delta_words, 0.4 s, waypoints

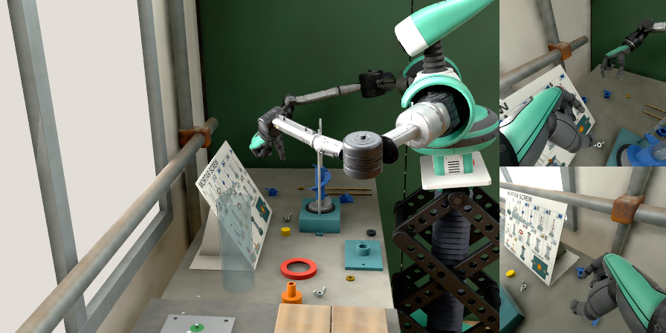R 51 624 1997, 12 81 -58, -98 1 -19, 28, tips 15 17 124, 15 77 125, 6 44 74, -10 40 66, -22 39 60. L 54 544 1726, 38 84 38, 69 2 -72, 26, tips 15 -18 125, 15 -75 126, 6 -43 74, -10 -40 66, -21 -39 60. Base. Camera 795, -2 32 95, 100 5 0

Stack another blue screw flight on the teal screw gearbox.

R left 3 down 129 away 21 tipnear 2 cw 9 tipleft 1 open 1t500500500i500500500m500500500r500500500l500500500 L right 0 close 1t500501500i500500500m500500500r500500500l500500500
